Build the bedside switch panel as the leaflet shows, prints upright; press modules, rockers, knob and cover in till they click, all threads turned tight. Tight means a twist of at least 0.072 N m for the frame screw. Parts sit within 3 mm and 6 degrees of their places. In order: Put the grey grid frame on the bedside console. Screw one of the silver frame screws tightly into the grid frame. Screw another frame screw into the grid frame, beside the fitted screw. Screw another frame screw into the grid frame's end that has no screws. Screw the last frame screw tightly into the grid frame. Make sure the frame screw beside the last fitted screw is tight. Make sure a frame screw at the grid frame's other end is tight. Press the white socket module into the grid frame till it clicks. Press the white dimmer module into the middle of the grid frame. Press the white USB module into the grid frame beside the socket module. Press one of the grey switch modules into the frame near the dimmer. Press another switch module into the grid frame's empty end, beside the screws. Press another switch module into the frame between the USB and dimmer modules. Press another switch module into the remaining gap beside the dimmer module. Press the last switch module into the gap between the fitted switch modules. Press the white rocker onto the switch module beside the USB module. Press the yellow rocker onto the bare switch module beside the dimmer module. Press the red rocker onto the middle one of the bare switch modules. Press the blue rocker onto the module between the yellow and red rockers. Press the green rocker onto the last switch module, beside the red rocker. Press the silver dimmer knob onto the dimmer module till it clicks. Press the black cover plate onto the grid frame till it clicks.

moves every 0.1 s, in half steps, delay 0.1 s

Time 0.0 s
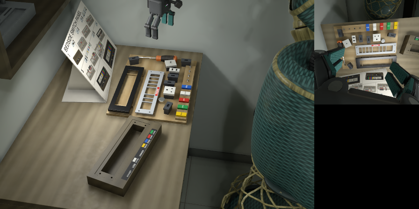C541 R502701594500600500448500415112e614611623

hold
B499500503
B496500510
B492500521
R500498497 B488500531
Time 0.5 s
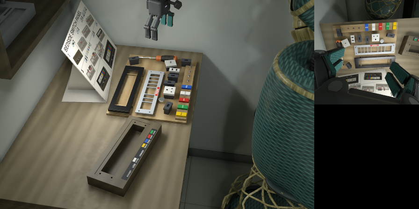C541 R501701591500600500450500414112e613611623

R498498496 B485499540
B481499550
R500500497 B478499557
R501500496 B475499564
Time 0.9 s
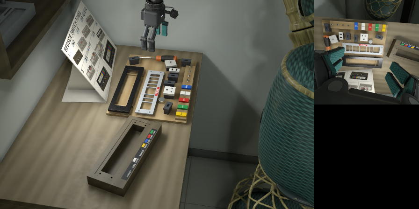C541 R495701565500600500464500407112e600611613

B473498570
B471498575
B470498577
B470498579
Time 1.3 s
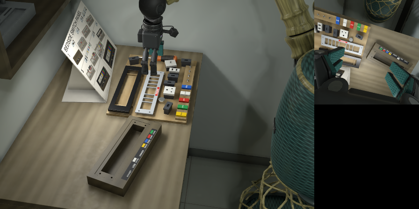C541 R494701532501600500482500402112e590611602

B470498579
B470498578
B471498575
B472498571
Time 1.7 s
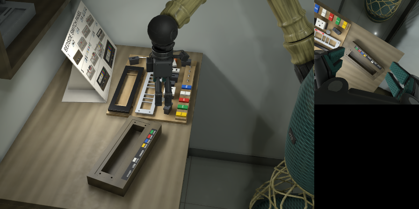C541 R504701487500600500509500400112e576611578

B474498565
B477498558
B480499550
R499500502 B483499543
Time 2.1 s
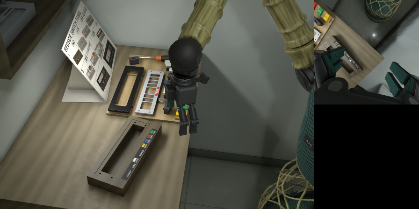C541 R516701461500600500526500403112e572611564

B487499534
R499500502 B491499524
B495499514
R499500504
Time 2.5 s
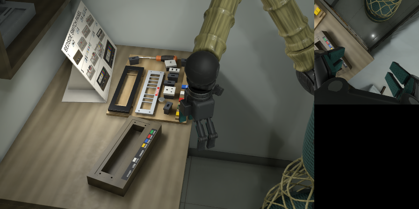C541 R524701448500600500534500406112e571611555

hold
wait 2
B500500500
R500494500
R500482500e500482500
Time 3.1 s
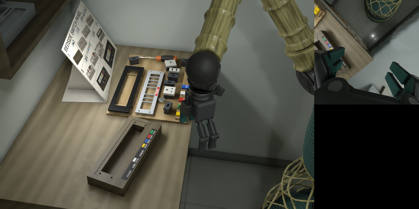C541 R524701448500600500535500406112e571611555

R501468498e500466500
R501456498e500458500
R500450500e503458500
R500452500e504458501
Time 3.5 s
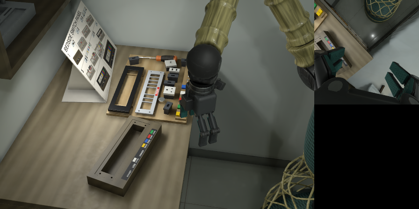C541 R524695448500600500535500406112e571605555

R500460500e500460500
R501460498e500460500
R501460498e500460500
R500462500e500460500
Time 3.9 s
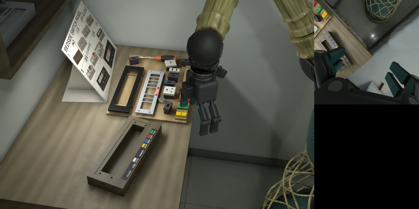C541 R524684448500600500535500406112e571593555

R500460500e500460500
R500462500e500462500
R501462498e500462500
R501464498e497462500
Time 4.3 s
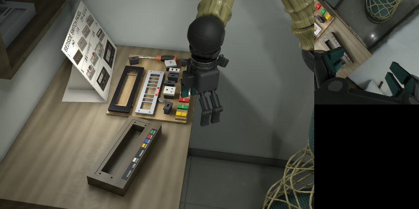C541 R524676448500600500535500406112e571587555

R500472500e496462499
R500484500e497474500
hold
hold
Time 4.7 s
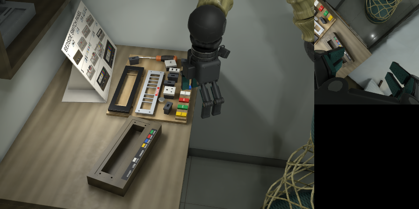C541 R524670448500600500535500406112e570579555

hold
hold
hold
R500500500
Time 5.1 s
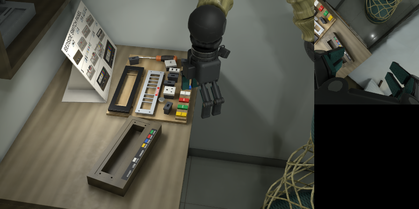C541 R524670448500600500535500406112e571579555

R498504503500498500500
R491508508500496500500e499502502
R483516515498494499500e500500503
R478522521500492497500e498502506
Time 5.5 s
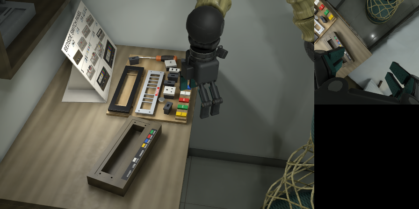C541 R523671450500600500537500407112e570580555

R473528527500490497500e497504508
R468534534498488496500e495504509
R462540542497486498500e497504510
R459544549497484498500e496504512
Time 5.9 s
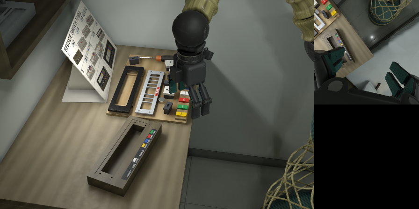C541 R516678456503600499545497411112e569580556

R457548555497482498500e494506513
R453554563497482498500e496506515
R453558570496480499500e497506513
R451560578496478499500e498506516
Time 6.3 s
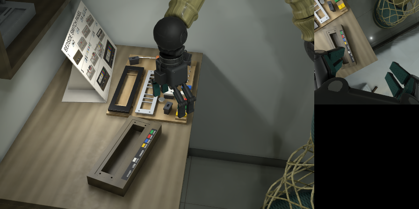C541 R505692472506600496558493419112e568582561

R452560587497478500500e496506518
R454562594496478502500e496506518
R458564599496478502500e499506517
R460566606498476503500e498508516
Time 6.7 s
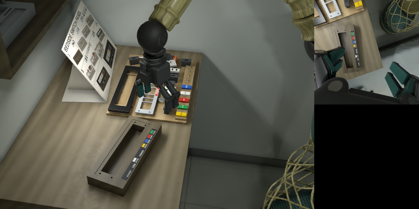C541 R496704489507600494570490429112e567584564

R463564608499476504500e498506516
R471562612499478504500e499506517
R477560617498478506500e499506517
R481556618499478507500e500504516
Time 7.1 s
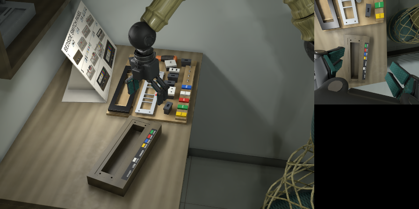C541 R489719514506600492582490443112e566586569

R486554618502478507500e499504514
R490552617503478505500e499506512
R495546613503480505500e499506512
R500542610505480507500e501504511
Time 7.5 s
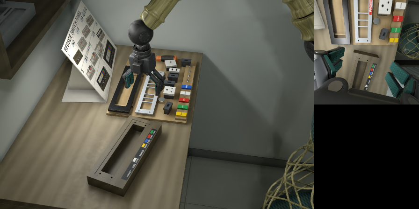C541 R486731540504600493590494458112e565588573

R505538603505482507500e500502510
R507532595505484504500e499502507
R510528587505484504500e501502506
R511526580506486505500e501502506
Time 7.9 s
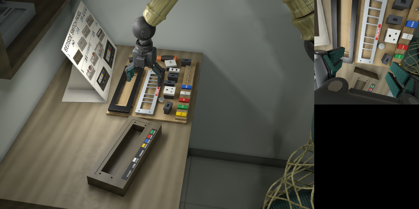C541 R487739563501600496596498471112e565590577

R512520568506488502500e500502503
R512516556506490502500e499502502
R508512545506494502500e500500500
R507506533503496502500e498500499
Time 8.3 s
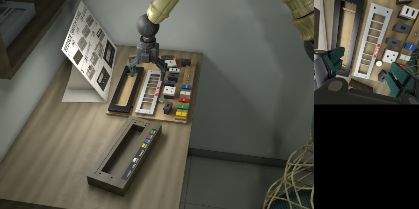C541 R490743577499600499598501479112e565591580

R507504521502496501500e498500499
R502502507
hold
hold
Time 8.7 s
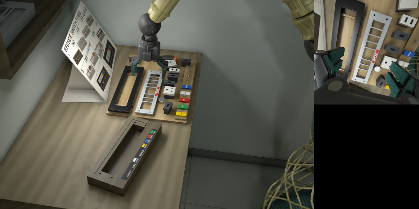C541 R491744581498600500598502481112e565591580

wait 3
R501498498
hold
hold
R501514498500500500473
R501530498
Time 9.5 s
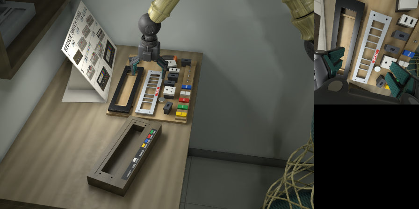C541 R491744581498600500598502481112e565591580

R500542500501500498500
R500546500
R501538498
R503528500
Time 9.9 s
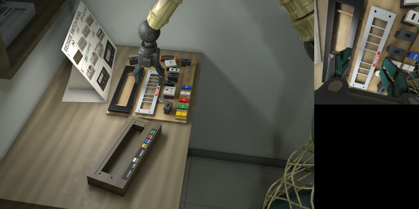C541 R491753581499600501598501481085e560596579

R501518498
R501510498
hold
hold
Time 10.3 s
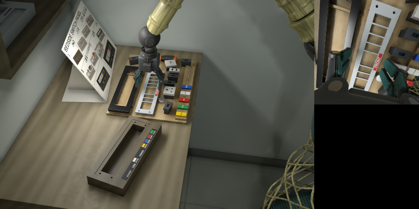C541 R491758581499600501598501481085e557598580

R501498498
hold
R501500498500500500497
R505508497
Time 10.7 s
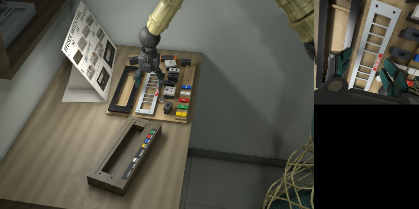C541 R491758581499600501598501481083e557598580

R509514495500500497500
R507518495
R502518497
R503516500
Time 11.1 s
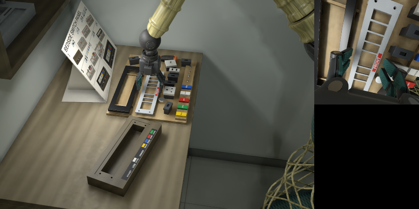C541 R492761580500600500598500481082e555601579

R503510500
R501506498500502500500
hold
hold
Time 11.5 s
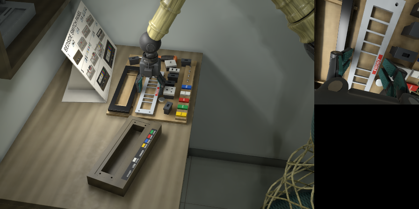C541 R492763580500600500598500481082e554602579

R501500498
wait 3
R500500500500498500500
hold
hold
